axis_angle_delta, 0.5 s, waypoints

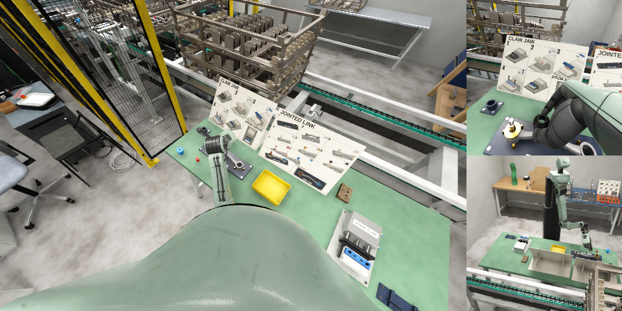R 647 160 994, 28 37 -88, 80 -60 0, 20, tips 21 29 149, 20 82 150, 9 54 76, -13 51 68. Base. Camera 102 11 1674, 57 8 -82, 14 -99 0

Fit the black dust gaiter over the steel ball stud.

position: 1.8 3.5 0.2; rotation: 0.10 -0.11 0.99 2.9; gripper: 0.5; thumb: -0.1 0.9 -0.2; index: 0.1 -0.8 -0.2; middle: 0.0 0.0 0.1; ring: 0.0 0.0 -0.1
base: 0.0 0.0 0.0
